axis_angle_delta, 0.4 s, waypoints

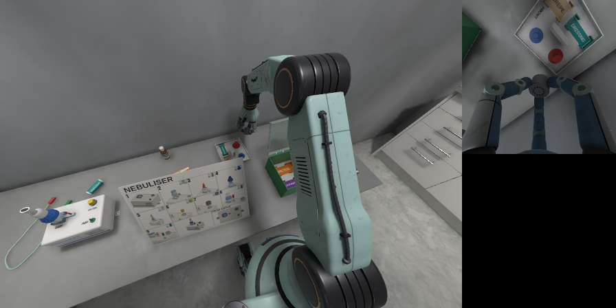R 578 0 138, 0 -1 -100, 92 40 -1, 30, tips 0 -22 146, 20 12 146, -20 12 146. Base. Camera 42 196 730, 56 -11 -82, -20 -98 0

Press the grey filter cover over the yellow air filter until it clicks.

position: 0.1 0.5 0.2; rotation: 0.99 -0.12 0.07 0.5; gripper: 1.5; thumb: 0.0 1.0 -0.4; index: -1.2 -0.6 -0.5; middle: 1.2 -0.9 -0.6
base: 0.0 0.0 0.0
